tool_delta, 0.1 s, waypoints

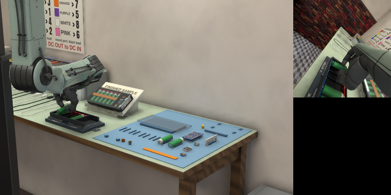R -313 553 1757, -11 96 25, -69 -25 68, 4, tips 23 40 129, 24 71 131, 8 54 76, -13 52 68. Camera 596, 0 28 96, 100 0 0

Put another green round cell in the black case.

R503498509501503501496t501509496i502491496m500500500r500499500
